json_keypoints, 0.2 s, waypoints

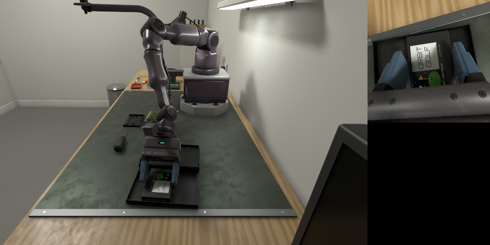R 563 -169 779, 79 -7 -61, -9 -100 0, 68. Camera 970 -116 1147, -89 2 -45, 1 100 1
{"arm": {"points": [468.3, -160.0, 852.6, 566.9, -125.1, 779.2, 558.8, -212.7, 779.3]}}

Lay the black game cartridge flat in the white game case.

{"arm": {"points": [468.3, -160.0, 851.6, 567.5, -119.1, 778.2, 558.2, -218.7, 778.3]}}
